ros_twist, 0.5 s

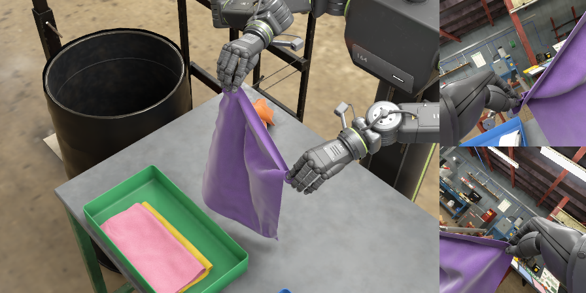R 614 -37 1248, 66 22 -71, 68 22 70, 0, tips 11 33 105, 17 43 106, 3 40 106, -11 38 103, -23 40 92. L 631 156 1146, 49 -33 -81, -86 -4 -51, 0, tips 12 -36 104, 20 -40 105, 2 -40 106, -11 -38 102, -24 -40 92. Base. Camera 1194 598 1975, -45 -53 -72, -75 66 -1

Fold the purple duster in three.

right_twist: {linear: {x: -0.006, y: 0.058, z: 0.038}, angular: {x: -0.03, y: 0.08, z: -0.31}}
right_gripper: {position: 0.000}
right_thumb: {thumb_x: 0.000, thumb_y: 0.000, thumb_z: 0.000}
right_index: {index_x: 0.000, index_y: 0.000, index_z: 0.000}
right_middle: {middle_x: 0.000, middle_y: 0.000, middle_z: 0.000}
right_ring: {ring_x: 0.000, ring_y: 0.000, ring_z: 0.000}
right_little: {little_x: 0.000, little_y: 0.000, little_z: 0.000}
left_twist: {linear: {x: -0.031, y: -0.046, z: -0.061}, angular: {x: -0.37, y: 0.15, z: -0.25}}
left_gripper: {position: 0.000}
left_thumb: {thumb_x: 0.000, thumb_y: 0.000, thumb_z: 0.000}
left_index: {index_x: 0.000, index_y: 0.000, index_z: 0.000}
left_middle: {middle_x: 0.000, middle_y: 0.000, middle_z: 0.000}
left_ring: {ring_x: 0.000, ring_y: 0.000, ring_z: 0.000}
left_little: {little_x: 0.000, little_y: 0.000, little_z: 0.000}
cmd_vel: {linear: {x: 0.000, y: 0.000}, angular: {z: 0.000}}
